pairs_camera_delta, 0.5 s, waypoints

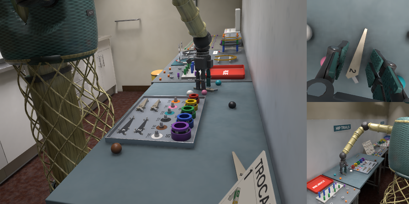R 257 -90 1297, 9 93 35, 59 -33 73, 46. Base. Camera 431, -9 -93 -35

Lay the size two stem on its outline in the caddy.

position x=+1 y=+9 z=+4 rotation rx=+0.0 ry=+0.1 rz=-0.2 | base forward=+0 left=+0 turn_left=+0.0
